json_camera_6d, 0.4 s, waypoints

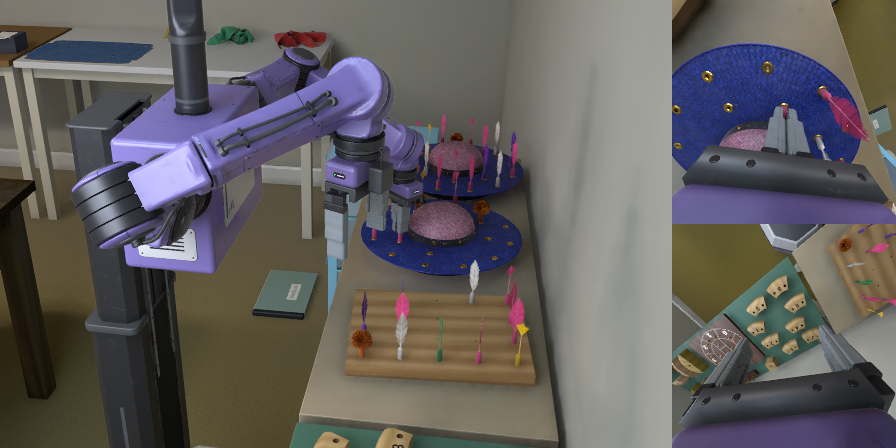R 30 15 1132, 0 89 45, 54 -38 75, 94. L 153 5 1911, 0 89 45, -61 -36 71, 6. Base. Camera 965, 0 -89 -45
{"right": {"position": [0.030, 0.015, 1.132], "rotation": [-0.840, -0.249, 0.483, 0.543, -0.380, 0.749], "gripper": 0.094}, "left": {"position": [0.153, 0.005, 1.911], "rotation": [-0.791, 0.279, -0.545, -0.612, -0.357, 0.706], "gripper": 0.006}, "base": [0.000, 0.000, 0.000]}

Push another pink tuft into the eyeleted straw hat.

{"right": {"position": [0.029, 0.014, 1.132], "rotation": [-0.842, -0.245, 0.481, 0.540, -0.378, 0.752], "gripper": 0.094}, "left": {"position": [0.151, 0.006, 1.910], "rotation": [-0.792, 0.277, -0.544, -0.611, -0.359, 0.706], "gripper": 0.022}, "base": [0.000, 0.000, -0.001]}
